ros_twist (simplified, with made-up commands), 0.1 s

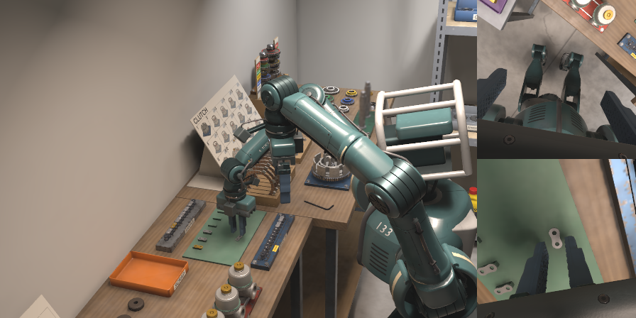R 451 -355 40, 0 -1 -100, -84 55 0, 21. L 348 53 441, 0 0 -100, 0 -100 0, 110. Base. Camera 448 1205 1140, -1 -88 -48, -100 4 -6

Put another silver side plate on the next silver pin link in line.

right_twist: {linear: {x: 0.001, y: -0.004, z: -0.029}, angular: {x: 0.00, y: 0.00, z: 0.00}}
right_gripper: {position: 0.021}
left_twist: {linear: {x: 0.000, y: 0.000, z: 0.000}, angular: {x: 0.00, y: 0.00, z: 0.00}}
left_gripper: {position: 0.110}
cmd_vel: {linear: {x: 0.000, y: 0.000}, angular: {z: 0.00}}
